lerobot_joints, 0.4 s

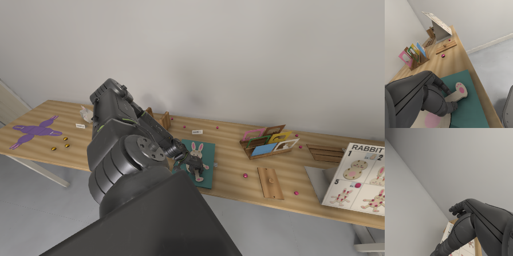R joints 52 72 -23 128 41 -61 129, 541 -279 547, 75 63 -21, 65 -76 5, 81, tips 13 -10 103, 18 89 104, 3 90 105, -11 90 102, -24 88 86. L joints 37 89 -98 120 -21 -6 97, 281 303 27, -10 -22 -97, -91 41 0, 6, tips 12 -27 105, 13 -54 105, 6 -38 53, -8 -36 47, -18 -35 43. Torso joints 759. Base. Head 56 46. Camera 97 67 670, 39 58 -72, 83 -56 0
{"right_j1.pos": 52.1, "right_j2.pos": 72.1, "right_j3.pos": -23.0, "right_j4.pos": 128.4, "right_j5.pos": 40.9, "right_j6.pos": -61.4, "right_j7.pos": 129.1, "right_grip.pos": 100, "right_thumb_x.pos": 12.5, "right_thumb_y.pos": -10.4, "right_thumb_z.pos": 103.3, "right_index_x.pos": 17.7, "right_index_y.pos": 89.0, "right_index_z.pos": 104.3, "right_middle_x.pos": 3.3, "right_middle_y.pos": 89.6, "right_middle_z.pos": 105.3, "right_ring_x.pos": -10.6, "right_ring_y.pos": 89.9, "right_ring_z.pos": 102.2, "right_little_x.pos": -23.7, "right_little_y.pos": 87.9, "right_little_z.pos": 85.8, "left_j1.pos": 36.7, "left_j2.pos": 88.9, "left_j3.pos": -98.1, "left_j4.pos": 119.7, "left_j5.pos": -21.0, "left_j6.pos": -6.1, "left_j7.pos": 97.4, "left_grip.pos": 8, "left_thumb_x.pos": 12.5, "left_thumb_y.pos": -27.0, "left_thumb_z.pos": 104.5, "left_index_x.pos": 12.6, "left_index_y.pos": -54.1, "left_index_z.pos": 105.2, "left_middle_x.pos": 5.7, "left_middle_y.pos": -37.6, "left_middle_z.pos": 52.8, "left_ring_x.pos": -8.5, "left_ring_y.pos": -35.9, "left_ring_z.pos": 46.7, "left_little_x.pos": -18.5, "left_little_y.pos": -35.4, "left_little_z.pos": 42.7, "t1.pos": 759.2, "forward.pos": 0.0, "left.pos": 0.0, "turn_left.pos": 0.0, "pan.pos": 56.1, "tilt.pos": 46.1}

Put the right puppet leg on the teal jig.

{"right_j1.pos": 52.1, "right_j2.pos": 72.0, "right_j3.pos": -23.0, "right_j4.pos": 128.4, "right_j5.pos": 40.9, "right_j6.pos": -61.4, "right_j7.pos": 129.1, "right_grip.pos": 100, "right_thumb_x.pos": 12.5, "right_thumb_y.pos": -10.3, "right_thumb_z.pos": 103.3, "right_index_x.pos": 17.8, "right_index_y.pos": 89.0, "right_index_z.pos": 104.3, "right_middle_x.pos": 3.3, "right_middle_y.pos": 89.6, "right_middle_z.pos": 105.3, "right_ring_x.pos": -10.6, "right_ring_y.pos": 89.9, "right_ring_z.pos": 102.2, "right_little_x.pos": -23.7, "right_little_y.pos": 87.8, "right_little_z.pos": 85.8, "left_j1.pos": 36.7, "left_j2.pos": 88.9, "left_j3.pos": -98.0, "left_j4.pos": 119.7, "left_j5.pos": -21.2, "left_j6.pos": -6.1, "left_j7.pos": 97.6, "left_grip.pos": 13, "left_thumb_x.pos": 12.7, "left_thumb_y.pos": -23.6, "left_thumb_z.pos": 104.6, "left_index_x.pos": 12.4, "left_index_y.pos": -57.1, "left_index_z.pos": 105.4, "left_middle_x.pos": 5.7, "left_middle_y.pos": -37.6, "left_middle_z.pos": 52.9, "left_ring_x.pos": -8.6, "left_ring_y.pos": -35.6, "left_ring_z.pos": 46.8, "left_little_x.pos": -18.2, "left_little_y.pos": -35.5, "left_little_z.pos": 42.8, "t1.pos": 759.1, "forward.pos": 0.0, "left.pos": -0.1, "turn_left.pos": 0.0, "pan.pos": 55.9, "tilt.pos": 46.0}
